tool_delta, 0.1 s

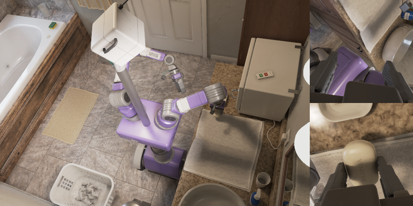R 144 1638 869, 0 100 0, 94 0 -35, 54. L -84 1459 950, 25 67 -70, 30 -74 -60, 80. Camera 2567, -16 85 51, 98 18 0

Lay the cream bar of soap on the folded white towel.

R452520502501500500495 L500500500
